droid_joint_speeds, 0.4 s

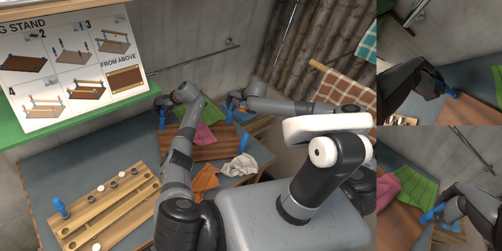R joints 74 57 -87 86 56 -39 53, 730 -191 926, 7 0 -100, 98 19 7, 12, tips 17 33 124, 25 61 125, 6 62 125, -13 56 121. L joints 58 2 -21 44 -17 -89 82, 747 152 926, 5 8 -100, -58 -81 -10, 11, tips 17 -33 123, 25 -58 125, 6 -62 124, -13 -54 121. Torso joints 658. Base. Camera -116 283 1730, 67 -20 -71, -23 -97 7

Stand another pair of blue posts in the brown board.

[-0.03, -0.02, 0.00, -0.03, -0.04, 0.02, 0.02, 1.00, 0.000, 0.000, 0.000, 0.000, 0.000, 0.000, 0.000, 0.000, 0.000, 0.000, 0.000, 0.000, -0.02, -0.01, -0.01, -0.03, -0.01, 0.04, 0.02, 1.00, 0.000, 0.000, 0.000, 0.000, 0.000, 0.000, 0.000, 0.000, 0.000, 0.000, 0.000, 0.000, 0.000, 0.000, 0.000, 0.000]
